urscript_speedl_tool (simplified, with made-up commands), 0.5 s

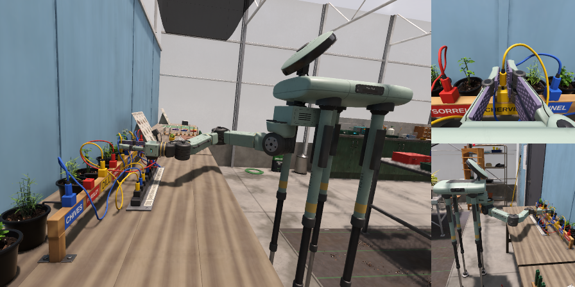R -372 190 917, -100 -2 -9, -9 -1 100, 12. Base. Camera 1174, 1 16 99, 100 -8 0

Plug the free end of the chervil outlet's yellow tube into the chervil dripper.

speedl(in_tool([-0.030, 0.000, 0.000, 0.00, 0.00, 0.00]), a=5)
rq_move(255)
set_base([0.000, 0.000, 0.000])
